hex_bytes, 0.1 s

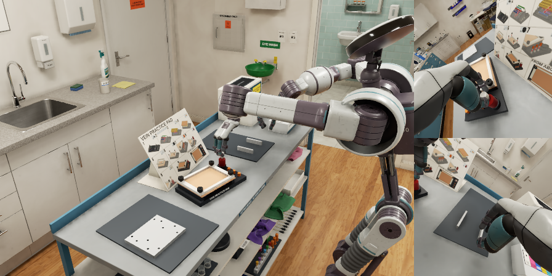R 314 860 1887, 0 100 -1, -83 0 56, 24, tips 21 35 153, 30 80 155, 6 80 154. L 53 901 1671, -2 100 -2, 58 3 81, 14, tips 22 -40 154, 34 -75 155, 9 -74 155. Base. Camera 1023, -1 44 90, 100 3 0

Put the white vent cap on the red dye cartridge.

800800800800800800CA68008008008008008008008008007FF802813800800800FFF800800800800800800800800800800800800
